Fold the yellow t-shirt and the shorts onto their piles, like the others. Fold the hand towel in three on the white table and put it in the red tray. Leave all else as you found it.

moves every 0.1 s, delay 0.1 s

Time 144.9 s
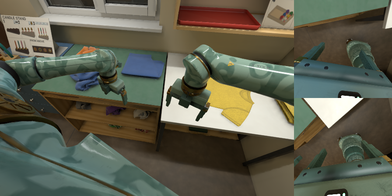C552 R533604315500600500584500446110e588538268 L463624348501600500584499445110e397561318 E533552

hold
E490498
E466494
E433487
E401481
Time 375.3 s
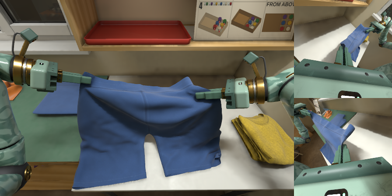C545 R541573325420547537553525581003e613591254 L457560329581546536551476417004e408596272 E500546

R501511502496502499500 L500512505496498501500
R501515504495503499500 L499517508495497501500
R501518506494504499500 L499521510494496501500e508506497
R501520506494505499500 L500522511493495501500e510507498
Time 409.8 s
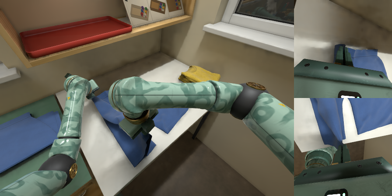C545 R499603308515598514568480570002e563558304 L424621381483575564580473553004e437601276 E500546

B524473506
B525472507
B526471507
B526471507
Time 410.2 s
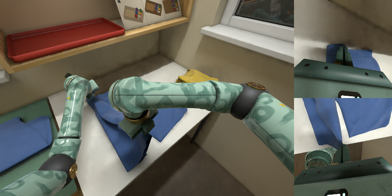C546 R499603308515598514568480570002e561558302 L424621381483575564580473553004e435601275 E500546

B526471507
B525471507
B525472507
B524473507
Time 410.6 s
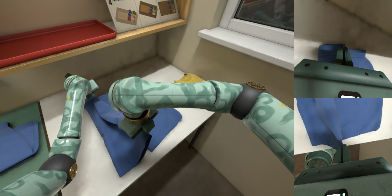C545 R499603308515598514568480570002e561558302 L424621381483575564580473553004e435601275 E500546

B523474506
B521476506
B520478505
R499499499 B518479505
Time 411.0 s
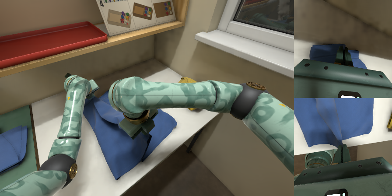C545 R499603308515598514568480570002e563558304 L424621381483575564580473553004e437601276 E500546

B516482504
B514485504
B511487503
B508490502
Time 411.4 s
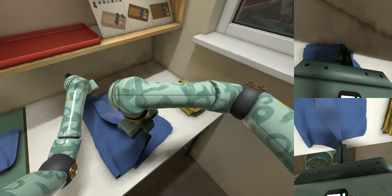C546 R498603308515598514568480570002e563558304 L424621381483575564580473553004e437601276 E500546

B506493502
B504496501
hold
hold
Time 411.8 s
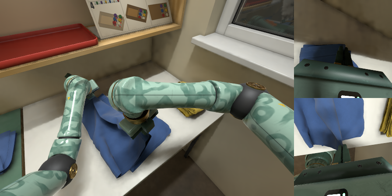C545 R498603308515598514568480570002e562558304 L424621381483575564580473553004e437601276 E500546

hold
hold
hold
hold
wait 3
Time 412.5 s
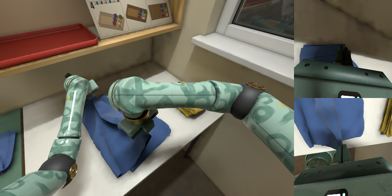C545 R498603308515598514568480570002e562558304 L424621381483575564580473553004e437601276 E500546

hold
R503501502499500501500 L501500500500499501500
R506503504498500502500 L501500500499499501500
R509505507498500503500 L502501501499499502500
R511507510497500503500 L502502502498498503500
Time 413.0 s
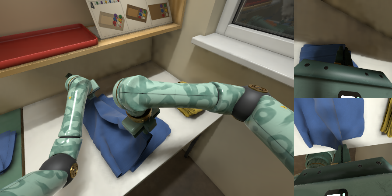C545 R500604309513598512569483570002e564560303 L424621382481575564580474554004e437601276 E500546

R513510512496501504500 L503503502498497504500
R515511514495501505500 L503503502497497505500
R515512514495501506500 L504504502497497505500
R514513513495500506500e515524487 L503505503497496504500
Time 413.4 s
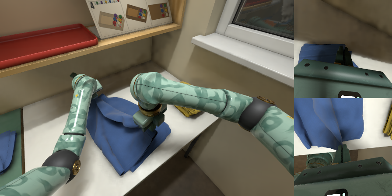C545 R506609316505600504571494570002e573569299 L426624383473576559579482559004e440599279 E500546

R514514511495500505500e512523486 L503505503498497504500
R514515511495501505500 L503505502498497504500
R512515511495501505500 L503505502497497505500
R512516511495501506500 L503505502497497505500
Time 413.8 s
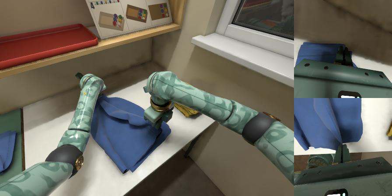C545 R511615320498600497571504570002e577576295 L427626384467576556577488563004e441597281 E500546

R511516510495501506500 L503506502497496504500
R510517508495501506500 L503507502496495504500
R510518508495500506500 L503507502496495505500
R510519508495500506500 L502507502496496505500
